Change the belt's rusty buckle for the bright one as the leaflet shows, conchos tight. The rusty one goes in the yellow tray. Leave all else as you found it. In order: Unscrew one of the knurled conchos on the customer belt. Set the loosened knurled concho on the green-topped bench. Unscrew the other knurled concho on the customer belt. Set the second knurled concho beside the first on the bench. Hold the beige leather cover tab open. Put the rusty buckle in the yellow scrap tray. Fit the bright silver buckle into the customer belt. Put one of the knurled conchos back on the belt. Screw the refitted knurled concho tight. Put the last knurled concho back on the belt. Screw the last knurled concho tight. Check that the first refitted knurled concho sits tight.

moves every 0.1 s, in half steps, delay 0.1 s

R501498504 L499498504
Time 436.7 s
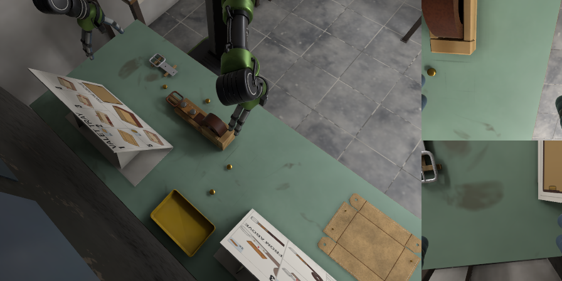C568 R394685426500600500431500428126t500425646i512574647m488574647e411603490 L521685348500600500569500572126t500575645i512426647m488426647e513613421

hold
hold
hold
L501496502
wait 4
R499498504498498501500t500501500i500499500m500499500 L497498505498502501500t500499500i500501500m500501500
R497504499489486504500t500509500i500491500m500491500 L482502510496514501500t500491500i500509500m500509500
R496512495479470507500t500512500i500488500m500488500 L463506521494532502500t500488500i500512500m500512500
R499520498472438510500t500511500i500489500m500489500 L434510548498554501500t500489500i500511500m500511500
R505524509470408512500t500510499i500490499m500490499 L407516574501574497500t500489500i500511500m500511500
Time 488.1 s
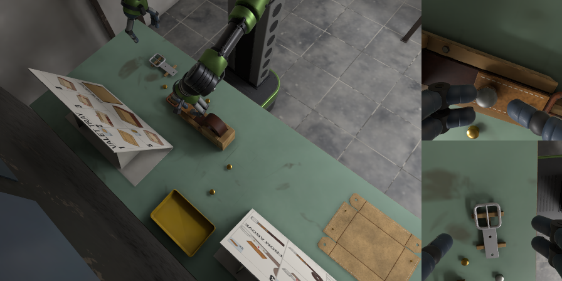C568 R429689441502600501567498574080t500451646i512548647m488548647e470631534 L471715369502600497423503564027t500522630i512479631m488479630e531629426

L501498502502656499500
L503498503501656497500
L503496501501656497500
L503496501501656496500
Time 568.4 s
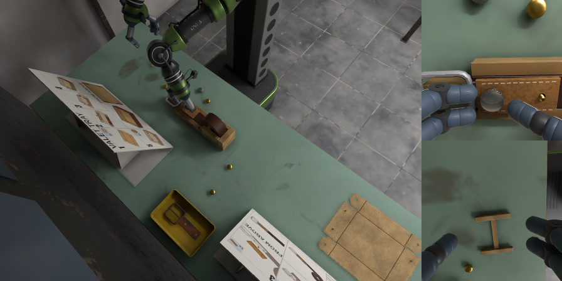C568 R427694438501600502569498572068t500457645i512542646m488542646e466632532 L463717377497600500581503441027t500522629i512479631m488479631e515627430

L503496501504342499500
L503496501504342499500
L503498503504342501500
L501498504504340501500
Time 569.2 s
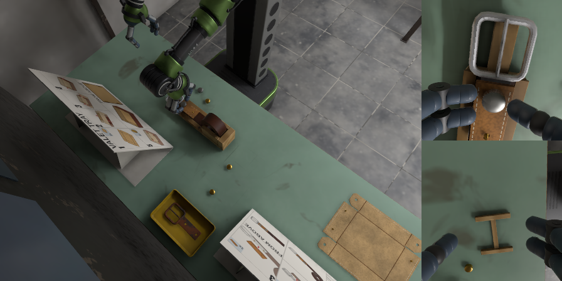C568 R427694438501600502569498572068t500457645i512542646m488542646e466632533 L463717377500600497542503591027t500522629i512479631m488479631e512622417

L501506504503342503500
L501504504501354504500t500495500i500505500m500505500
L501500504501398504500
Lt500495500i500505500m500505500
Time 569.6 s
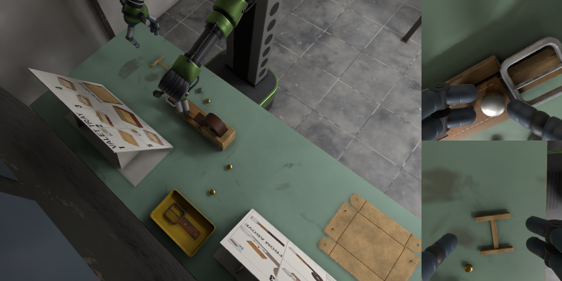C568 R427694438501600502569498572068t500457645i512542646m488542646e466632533 L463718377502600498460503592022t500520629i512481631m488481631e521626423

Lt500495500i500505500m500505500
Lt500501500i500505500m500505500
L500500500i500505500m500505500
Lt500499499i500501499m500501499
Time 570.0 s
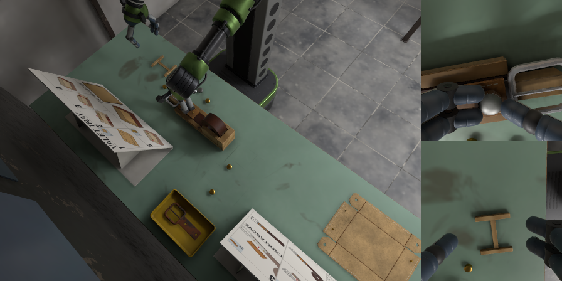C568 R427694439501600502569498572068t500457645i512542646m488542646e466632532 L463718377501600498447502585014t500517630i512485631m488485631e522627424

Lt500494498i500501499m500501499
Lt500492497i500502498m500502498
L501500502500532500500t500490495i500505497m500505497
L500500500500578500500i500506497m500506497
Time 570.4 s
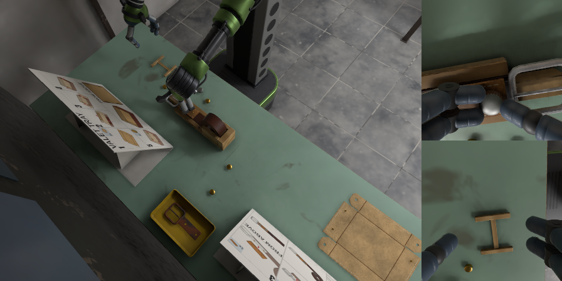C568 R427694439501600502569498572068t500457645i512542646m488542646e466632532 L463718377501600498449502586012t500515629i512486631m488486631e522627424

L500500500500620500500i500507496
L500500500500640500500t500493497i500509495m500507496
L500500500500648500500t500495499i500507496m500506497
L500500500499650498500t500498501i500505497m500504498
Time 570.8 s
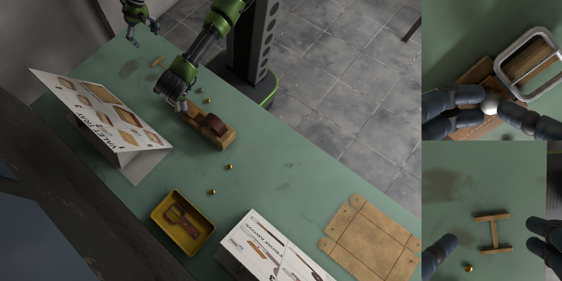C568 R428694439501600502569498573068t500457645i512542646m488542646e466632532 L463718377499600498517503599010t500513627i512486631m488487631e513622417

L500500500499650498500t500500502i500504498m500502499
L500500500499650498500
L499500503499650498500m500502498
L501502502499652498500
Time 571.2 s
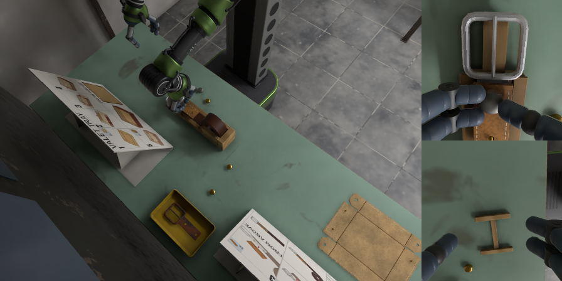C568 R427694439501600502569498573068t500457645i512542646m488542646e466632532 L463718377497600499584503554011t500514628i512486631m488487631e507620417

L501502502499652498500
L501502502499652498500
L501502502497652499500
L501504502497652499500
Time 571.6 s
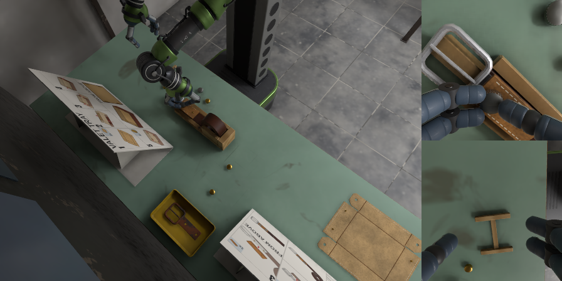C568 R427694439501600502569498573068t500457645i512542646m488542646e466632532 L463718376497600501596503474011t500514628i512486631m488487630e511624426

L501504504497652499500
L501504504497652499500
L501504504498652501500
L503504503498650501500
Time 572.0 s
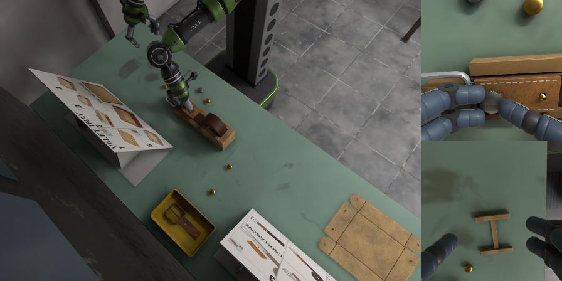C568 R427694439501600502569498572068t500457645i512542646m488542646e466632532 L462718376499600502554503416011t500515628i512485631m488488630e519628433

L503502503498618501500
L505502503496574501500
hold
Lt500499500i500505496m500499500
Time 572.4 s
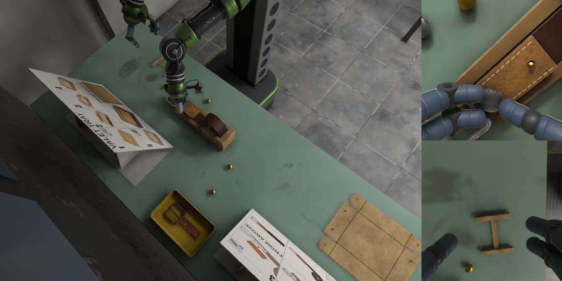C568 R427694439501600502569498572068t500457645i512542646m488542646e466632532 L462717377500600502495502400011t500515629i512485631m488488629e530631439

hold
hold
L503502501500494500500i500504498
L501502502500488500500t500500501i500501500m500500501
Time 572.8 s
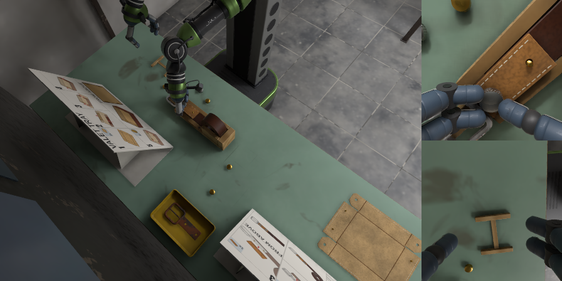C568 R427694439501600502569498572068t500457645i512542646m488542646e466632532 L462718377500600501494501400011t500515629i512485631m488488629e530631439

Lt500501500i500499500m500499500
L501502502501492502500t500503500i500497500m500498500
Lt500504500i500496500m500496500
L501498502500494500500t500507500i500494500m500493500
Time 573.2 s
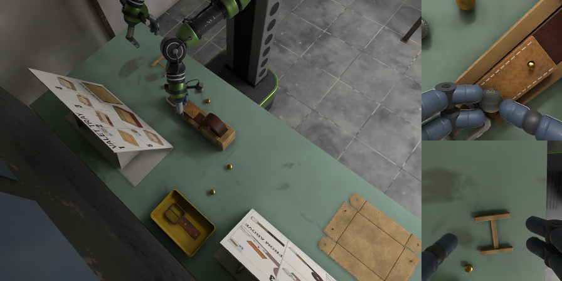C568 R427694438501600502569498573068t500457645i512542646m488542646e466632532 L462718377500600501500501400016t500517628i512482631m488486629e529631439

L501488502500492500500t500508501m500493501
L501478502500488500500t500505501m500494501
L501480502500490500500
Lm500498501
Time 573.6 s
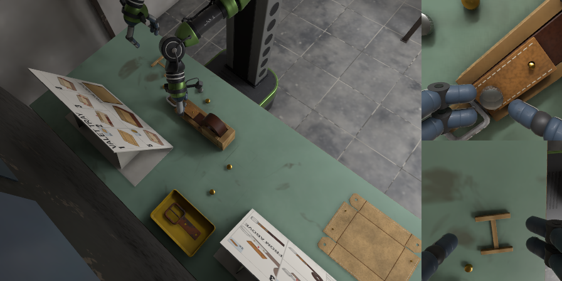C568 R427694439501600502569498572068t500457645i512542646m488542646e466632532 L462716377500600501505501400028t500524629i512478631m488479630e530631439

hold
hold
hold
hold
L503494501500486500500
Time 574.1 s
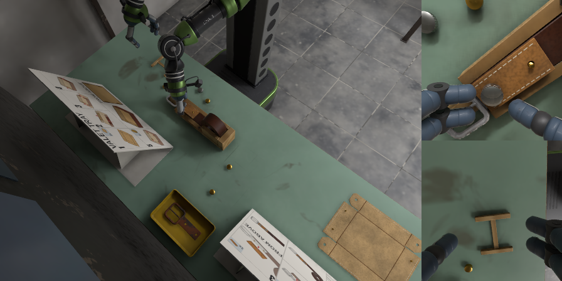C568 R427694438501600502569498572068t500457645i512542646m488542646e466632532 L462715377500600502506502400029t500524629i512478631m488478631e529631439

L504488505500468500500t500501500i500499500m500498500
L508484512500434500500
L516482522500406500500m500499500
L524486534502380499500
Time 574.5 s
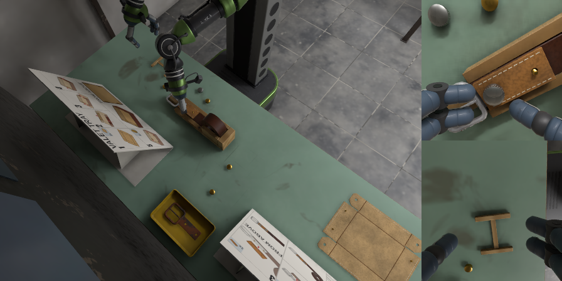C568 R427694439501600502569498572068t500457645i512542646m488542646e466632532 L463713378499600502534502406031t500524630i512477631m488477631e527631438

L531490542502364499500
L536496549502356499500
L538498550500354500500
L539498552501354502500
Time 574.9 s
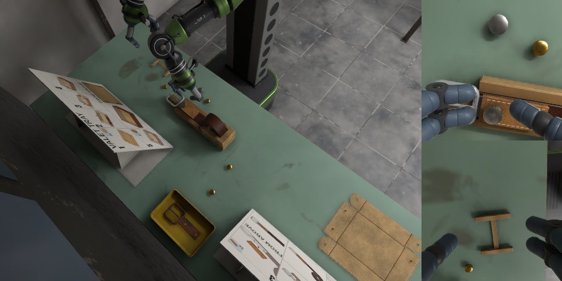C568 R427694438501600502569498572068t500457645i512542646m488542646e466632532 L468712385497600500590503456031t500525630i512477631m488477631e524630436

L539498552501356504500
L534500545503376508500
L527502535499398511500
L523502530498416513500
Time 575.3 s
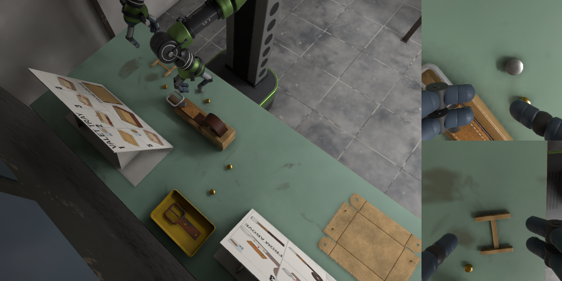C568 R427694439501600502569498573068t500457645i512542646m488542646e466632532 L474712392493600496596507527031t500525630i512477631m488477631e528631437

L522502528498420511500
L519510525505402503500
L516518522511382494500
L511530515514370491500
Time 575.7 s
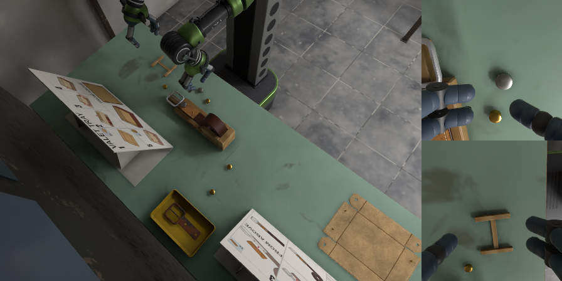C568 R428694439501600501569498572068t500457645i512542646m488542646e466632532 L477714396493600493569510571031t500525630i512477631m488477631e532631439

L505534509513374494500
L504532505508398497500
L503522503504426499500
L503512503500458500500
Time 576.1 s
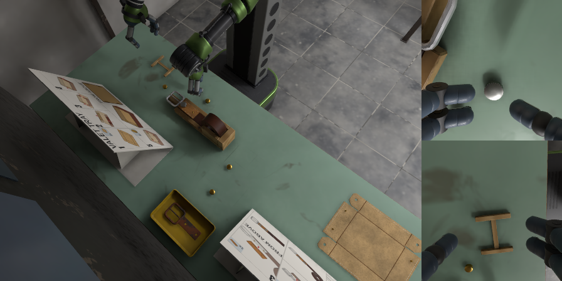C568 R427694438501600502569498572068t500457645i512542646m488542646e466632532 L477719397500600497515503599031t500525630i512477631m488477631e532631438

hold
hold
L500500500500498500500
hold
